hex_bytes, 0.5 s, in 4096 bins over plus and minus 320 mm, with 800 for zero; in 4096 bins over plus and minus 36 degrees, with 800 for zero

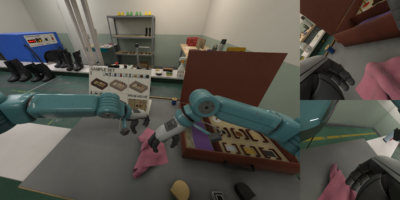R 56 379 199, 1 100 0, -99 1 -17, 48, tips 15 15 124, 21 79 126, 4 79 125. L -47 406 309, -1 100 0, -73 0 -68, 46, tips 15 -16 124, 21 -77 126, 4 -77 126. Base. Head 0 37. Camera 490, 0 60 80, 100 0 0

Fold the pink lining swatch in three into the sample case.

8088578B17EA8047997E580080080080080080080080080081076983F80681E6AB848800800800800800800800800800800800800800800
